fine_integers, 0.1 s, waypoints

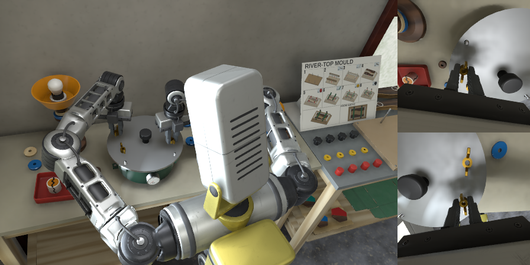R 440 -28 929, 0 0 -100, 2 -100 0, 17. L 541 138 929, 0 0 -100, -44 -90 0, 17. Base. Camera -272 316 1769, 60 -38 -71, -44 -89 11
44025,-2832,92855,-31413,-386,-78,1698,54141,13824,92938,-30600,7094,4,1698,0,0,0

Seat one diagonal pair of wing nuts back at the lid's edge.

39983,-2437,93242,-31358,-1902,11,0,56313,13228,93282,-31399,-885,35,0,-5,3,-5
